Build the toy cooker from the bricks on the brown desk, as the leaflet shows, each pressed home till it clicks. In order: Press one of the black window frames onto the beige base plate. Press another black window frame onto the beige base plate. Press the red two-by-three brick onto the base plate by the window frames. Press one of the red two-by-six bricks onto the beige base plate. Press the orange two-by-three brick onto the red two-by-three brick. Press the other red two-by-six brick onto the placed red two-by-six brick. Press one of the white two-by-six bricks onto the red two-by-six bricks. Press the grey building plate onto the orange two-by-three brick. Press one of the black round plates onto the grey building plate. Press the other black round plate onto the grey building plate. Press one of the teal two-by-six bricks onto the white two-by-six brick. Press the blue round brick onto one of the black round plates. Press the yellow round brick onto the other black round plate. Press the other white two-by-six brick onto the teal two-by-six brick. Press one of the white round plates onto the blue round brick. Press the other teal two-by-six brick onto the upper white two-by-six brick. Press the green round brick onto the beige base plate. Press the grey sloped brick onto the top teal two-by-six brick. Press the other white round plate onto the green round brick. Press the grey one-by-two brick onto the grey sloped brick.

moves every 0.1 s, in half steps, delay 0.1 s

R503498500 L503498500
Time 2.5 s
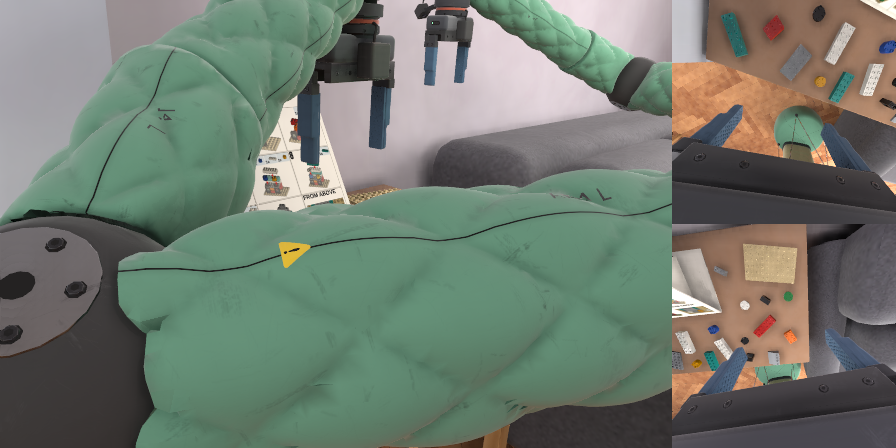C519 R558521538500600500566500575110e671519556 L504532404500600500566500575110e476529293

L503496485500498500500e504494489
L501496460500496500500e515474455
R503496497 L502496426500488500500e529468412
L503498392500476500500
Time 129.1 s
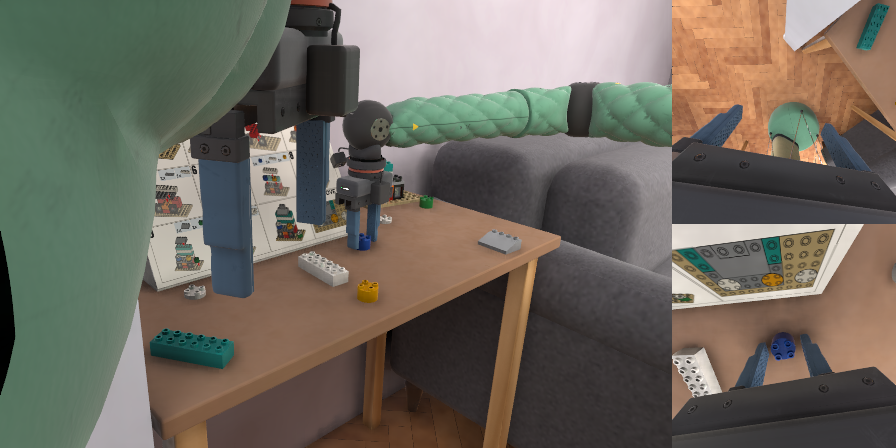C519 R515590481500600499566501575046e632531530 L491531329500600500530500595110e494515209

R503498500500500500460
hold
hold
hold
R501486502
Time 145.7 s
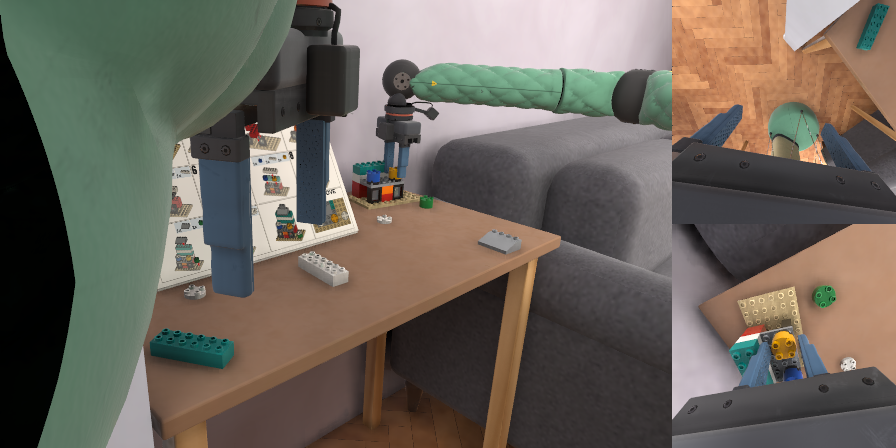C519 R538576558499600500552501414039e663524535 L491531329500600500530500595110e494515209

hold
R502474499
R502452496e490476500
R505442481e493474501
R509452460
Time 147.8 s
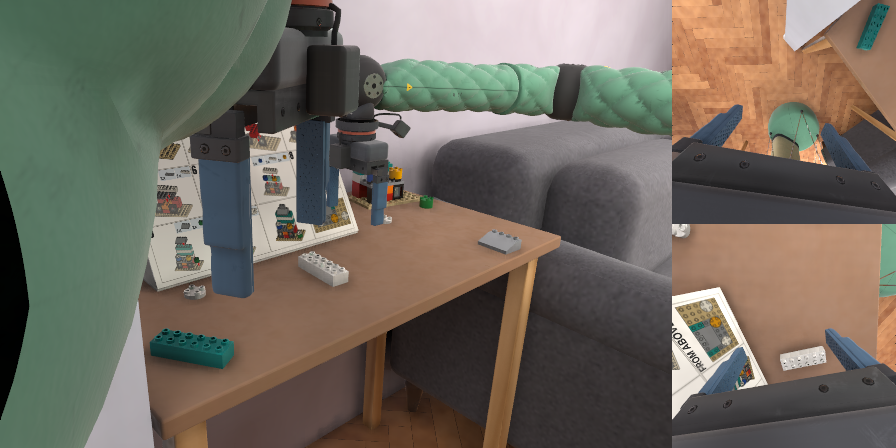C519 R507572465500600500561500421110e618522526 L491531329500600500530500595110e494515209

R458524439
R480532470
R495522491
R500506497
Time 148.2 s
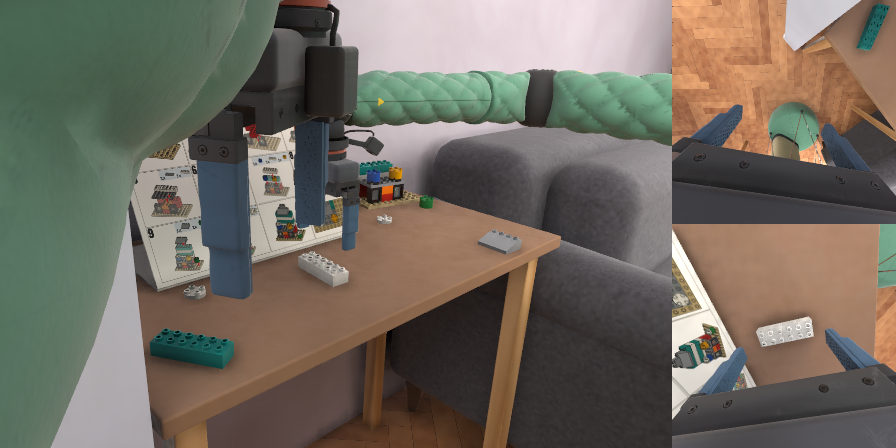C519 R497577451501600500562500422110e604525519 L491531329500600500530500595110e494515209

hold
hold
R500520500e495512497
R500544500e493524495
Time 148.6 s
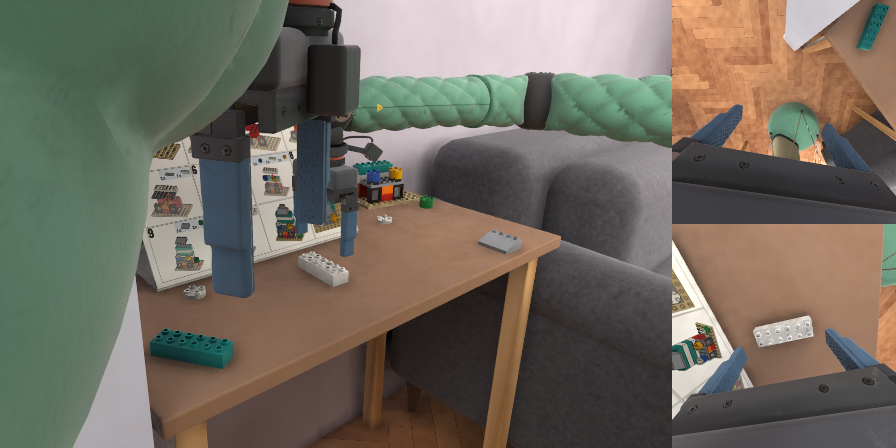C519 R497578451500600500562500422110e603526519 L491531329500600500530500595110e494515209

R500554500e492532493
R503548500e497526497
R503528500e493518495
R503506500
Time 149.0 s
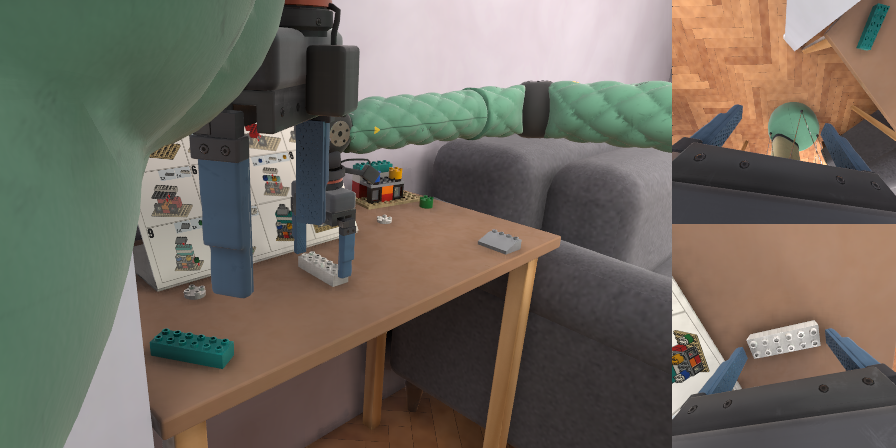C519 R497589451500600500562500422110e603530518 L491531329500600500530500595110e494515209

hold
hold
hold
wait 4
R503498500498500501460
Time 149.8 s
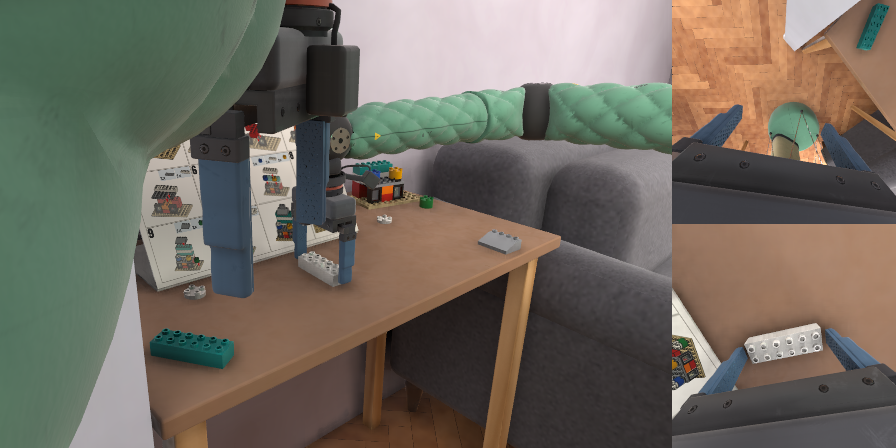C519 R497590451500600500562500422110e603531518 L491531329500600500530500595110e494515209

R503498500498500501460
R503496500500500500460
R503496500500500500460
R503498500501500502490
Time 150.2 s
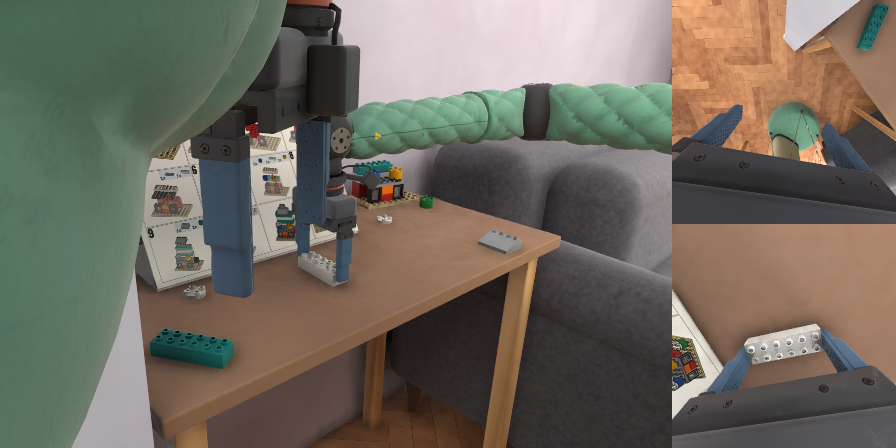C519 R497590451500600500562500422094e603531519 L491531329500600500530500595110e494515209

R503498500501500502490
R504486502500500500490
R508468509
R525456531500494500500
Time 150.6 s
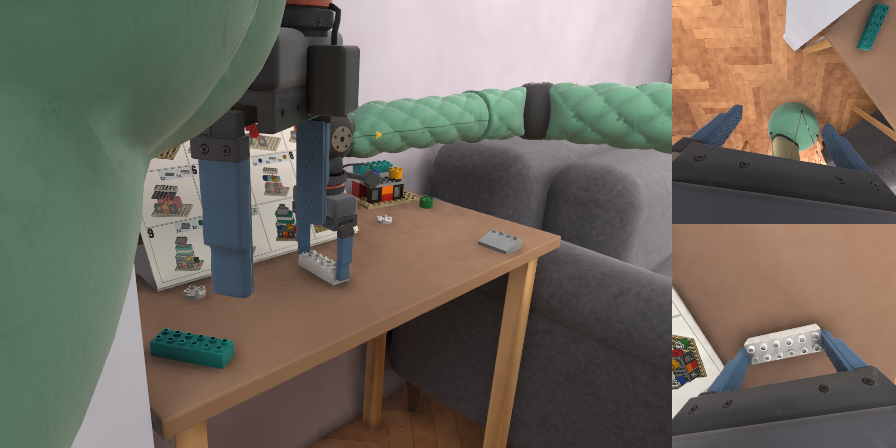C519 R497588451500600500562500422094e604531519 L491531329500600500530500595110e494515209

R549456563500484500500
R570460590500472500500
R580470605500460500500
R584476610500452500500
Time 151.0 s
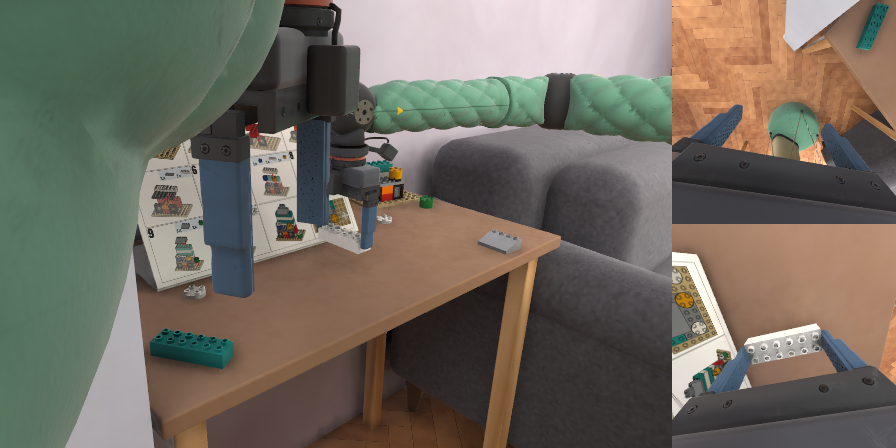C519 R508580466499600500573500432094e616526525 L491531329500600500530500595110e494515209

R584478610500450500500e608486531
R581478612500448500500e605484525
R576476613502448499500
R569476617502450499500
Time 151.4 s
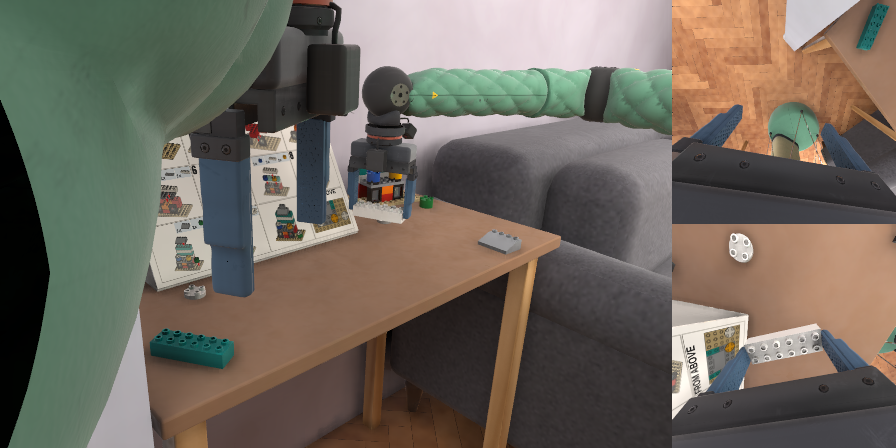C519 R525576489499600500593501463095e641523532 L491531329500600500530500595110e494515209

R558474623500450500500
R546474627500450500500
R532474629502450499500
R511474625502450499500e514488501
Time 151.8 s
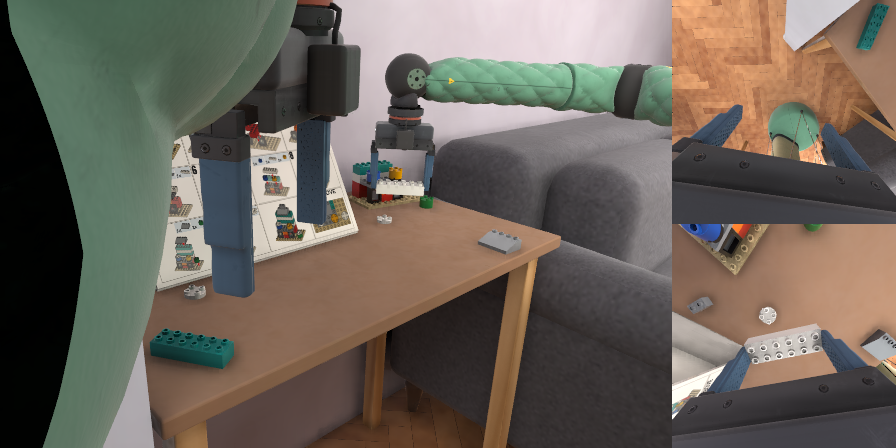C519 R536571515499600499600501499094e660522534 L491531329500600500530500595110e494515209

R493472624500450500500e492484499
R477468627501452502500
R465470626503452500500
R458474624503458500500
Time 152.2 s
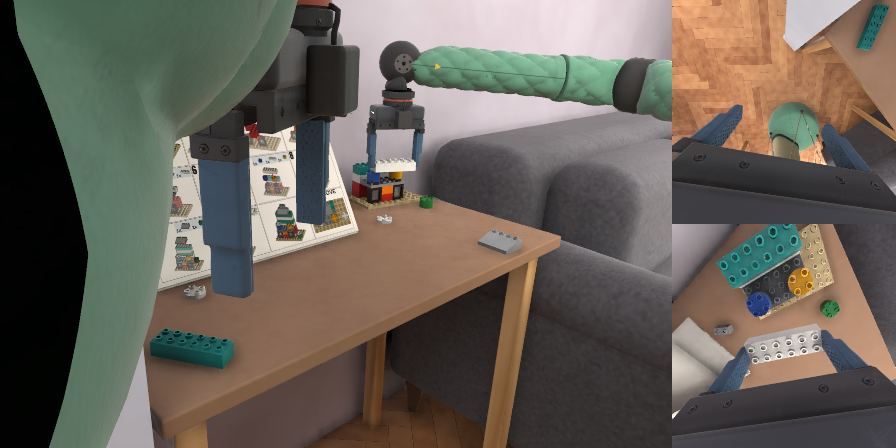C519 R533565542500600499594501534094e661519534 L491531329500600500530500595110e494515209

R460480612503470500500
R470494584501484502500
R482512548501492502500
R494518521
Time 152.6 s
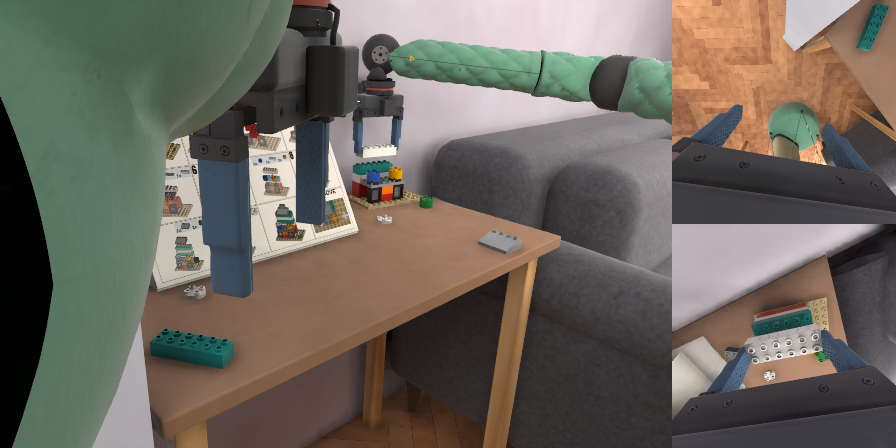C519 R526563563500600499586501551094e650517534 L491531329500600500530500595110e494515209

hold
hold
hold
hold
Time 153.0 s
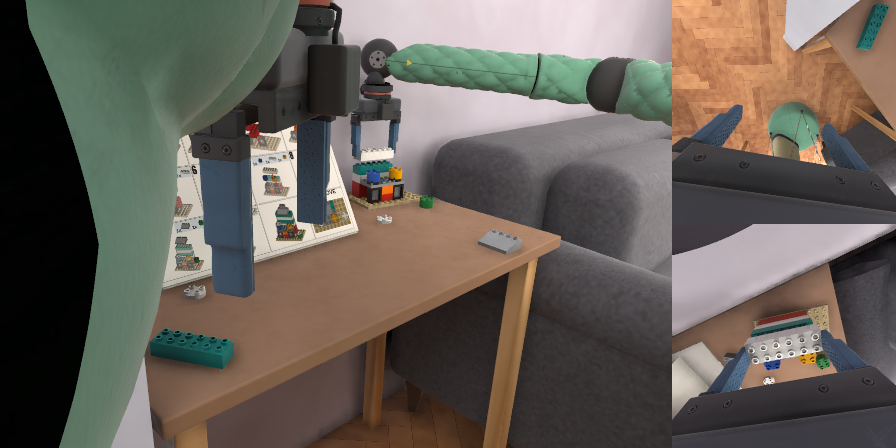C519 R525565564500600500585501552094e648518533 L491531329500600500530500595110e495515209

hold
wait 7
R503506500
R503512497
R503512497
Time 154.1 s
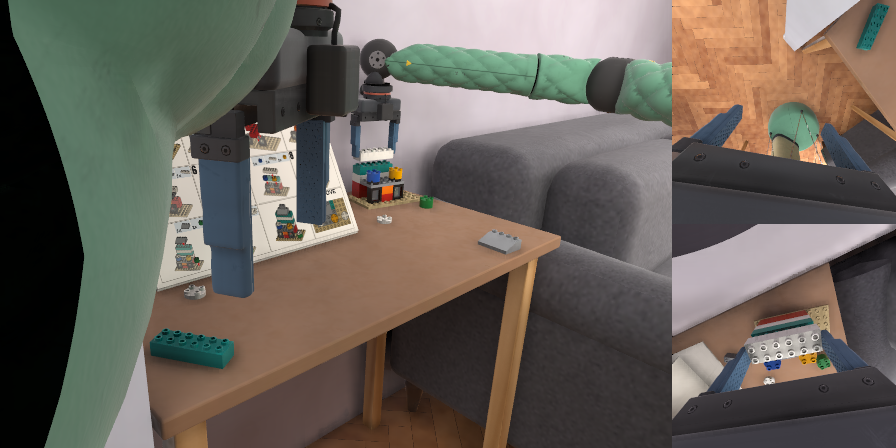C519 R525566564500600500585501552094e648519533 L491531329500600500530500595110e494515209

R503508500
R503514500
R503522500499500498500
R504530502
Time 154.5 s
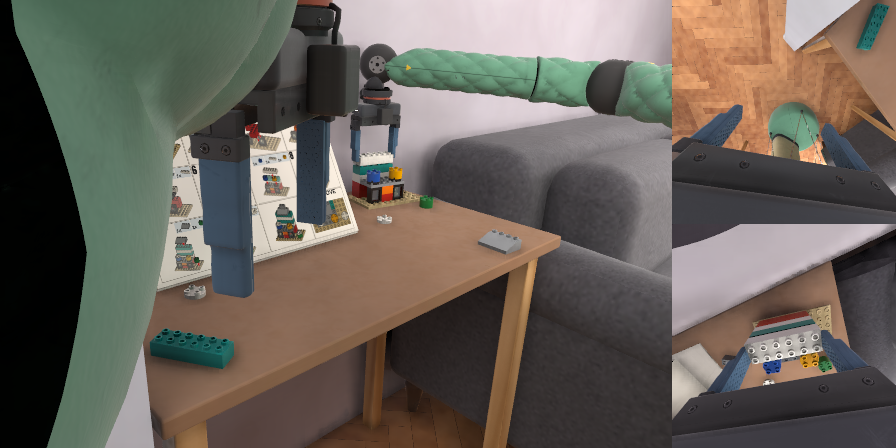C519 R525568564500600500586500552094e648520533 L491531329500600500530500595110e494515209

R504538502497500497500
hold
R506536501
R506532501
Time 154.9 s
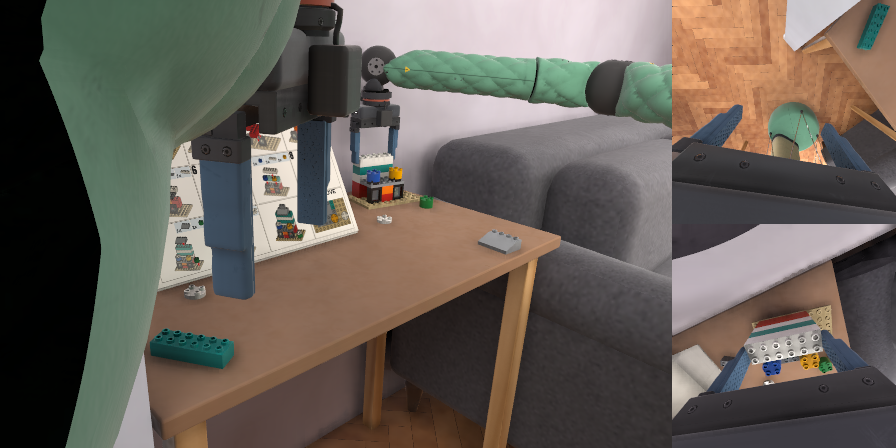C519 R525569564501600499586500552095e647520533 L491531328500600500530500595110e494515209

hold
R506530501
R504520502500500500500
R503508500
R503504500
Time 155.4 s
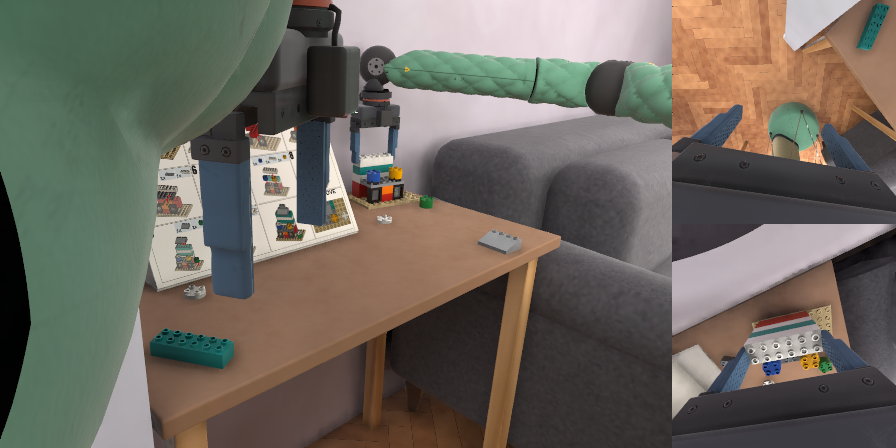C519 R525569564501600499586500552094e647520533 L491531329500600500530500595110e493515209

R503500500501500502514
R504498499501500502509
hold
hold
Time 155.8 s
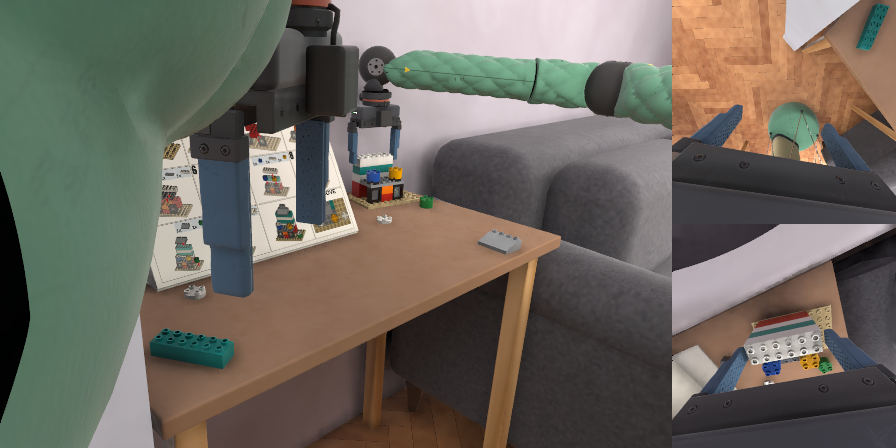C519 R525570564501600499586500552108e648520533 L491531329501600500530500595110e494515209

hold
hold
hold
hold
R503480500
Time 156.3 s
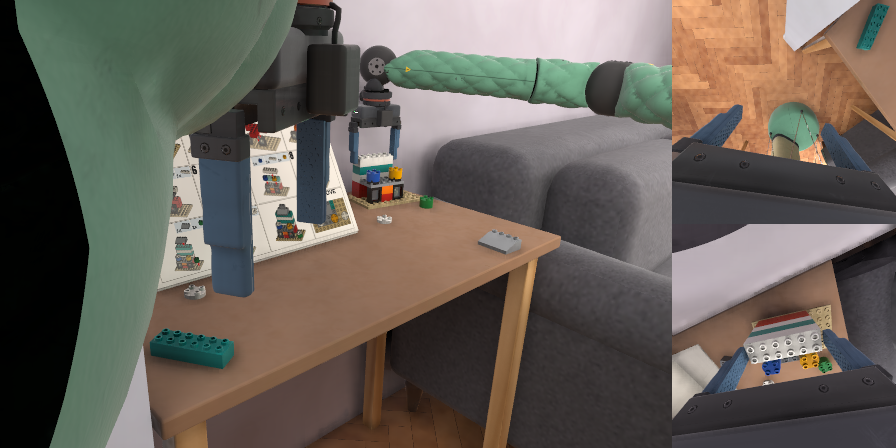C519 R525569564500600499586500552103e648520533 L491531329500600500530500595110e494515209

R502462499
R503458487e493480498
R504470473
R508486450500498500500
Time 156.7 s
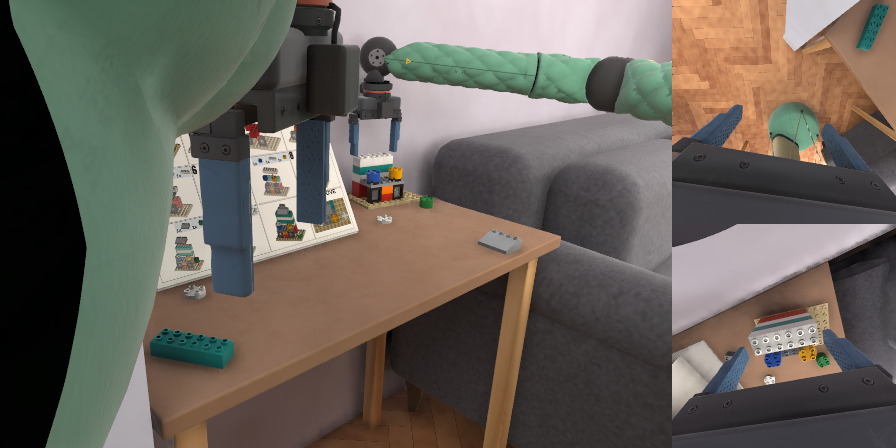C519 R525564563500600499586500552103e648517533 L491531329500600500530500595110e495514209

R510504423500494500460
R510520402500492500460
R510530389500492500460
R511534380500490500464
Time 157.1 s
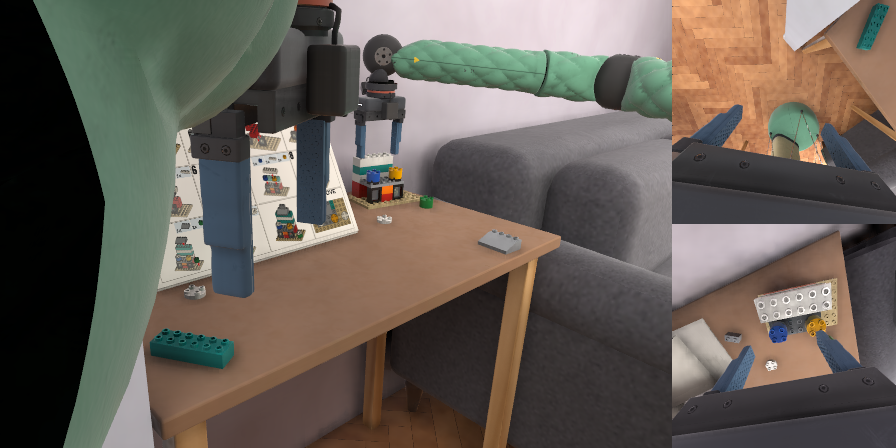C519 R527564548500600500584500555076e652517534 L491531329500600500530500595110e495514208

R512536382498490501500
R511538399498492501500
R508538424
R506538454
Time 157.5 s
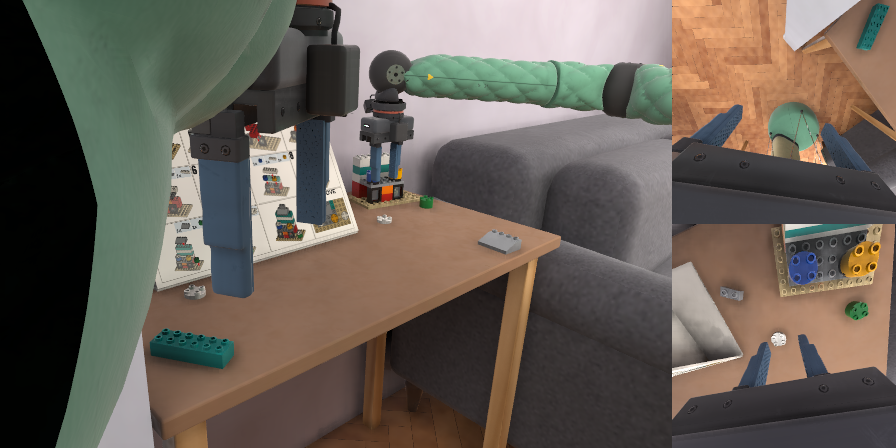C519 R528572525500600501580500560040e655521534 L491531329500600500530500595110e494514209

R505534481500498500500
R503518495
hold
hold
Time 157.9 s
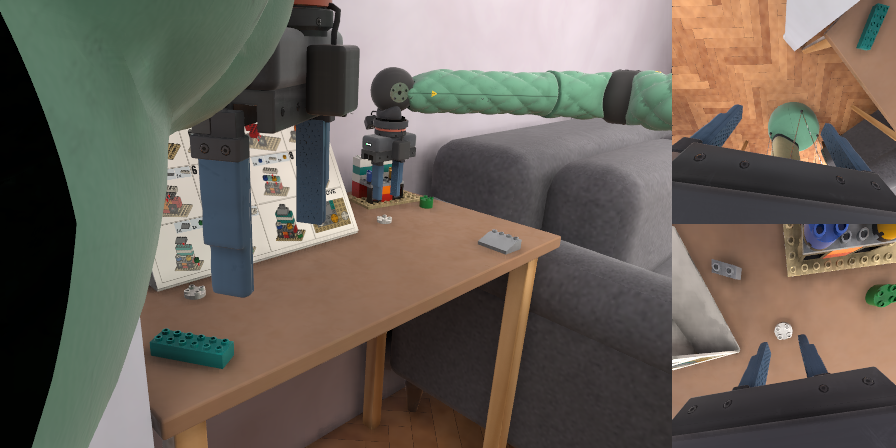C519 R529579519500600501579500561040e655524534 L491531329500600500530500595110e494514209

R503498500
hold
hold
hold
R503512500e492504499
